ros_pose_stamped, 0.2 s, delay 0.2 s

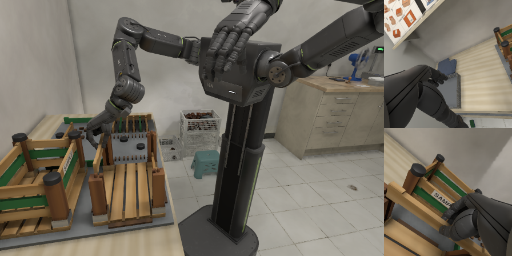R 587 -96 207, 3 3 -100, 84 -54 1, 4, tips 12 31 105, 20 47 105, 5 48 105, -8 36 47, -18 35 43. L 491 289 499, 0 0 -100, -100 0 0, 81, tips 13 10 103, 18 -89 104, 3 -90 105, -11 -90 102, -24 -88 86. Base. Camera 813 531 570, -64 -64 -42, -72 69 7
right_pose: {position: {x: 0.5869, y: -0.0964, z: 0.2068}, orientation: {x: -0.876, y: -0.482, z: -0.020, w: 0.005}}
right_gripper: {position: 0.0043}
right_thumb: {thumb_x: 0.0123, thumb_y: 0.0307, thumb_z: 0.1046}
right_index: {index_x: 0.0200, index_y: 0.0471, index_z: 0.1055}
right_middle: {middle_x: 0.0047, middle_y: 0.0481, middle_z: 0.1051}
right_ring: {ring_x: -0.0082, ring_y: 0.0360, ring_z: 0.0469}
right_little: {little_x: -0.0184, little_y: 0.0348, little_z: 0.0427}
left_pose: {position: {x: 0.4908, y: 0.2890, z: 0.4992}, orientation: {x: 0.707, y: -0.707, z: 0.000, w: 0.001}}
left_gripper: {position: 0.0806}
left_thumb: {thumb_x: 0.0126, thumb_y: 0.0103, thumb_z: 0.1033}
left_index: {index_x: 0.0177, index_y: -0.0890, index_z: 0.1043}
left_middle: {middle_x: 0.0034, middle_y: -0.0895, middle_z: 0.1052}
left_ring: {ring_x: -0.0106, ring_y: -0.0901, ring_z: 0.1021}
left_little: {little_x: -0.0237, little_y: -0.0879, little_z: 0.0857}
base: {forward: 0.0000, left: 0.0000, turn_left: 0.000}

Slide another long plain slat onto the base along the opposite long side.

right_pose: {position: {x: 0.5864, y: -0.0965, z: 0.1949}, orientation: {x: -0.876, y: -0.482, z: -0.020, w: 0.005}}
right_gripper: {position: 0.0000}
right_thumb: {thumb_x: 0.0144, thumb_y: 0.0444, thumb_z: 0.0998}
right_index: {index_x: 0.0184, index_y: 0.0395, index_z: 0.1026}
right_middle: {middle_x: 0.0053, middle_y: 0.0422, middle_z: 0.1017}
right_ring: {ring_x: -0.0082, ring_y: 0.0361, ring_z: 0.0467}
right_little: {little_x: -0.0181, little_y: 0.0348, little_z: 0.0427}
left_pose: {position: {x: 0.4906, y: 0.2891, z: 0.4992}, orientation: {x: 0.707, y: -0.707, z: -0.001, w: 0.001}}
base: {forward: 0.0001, left: -0.0001, turn_left: 0.000}
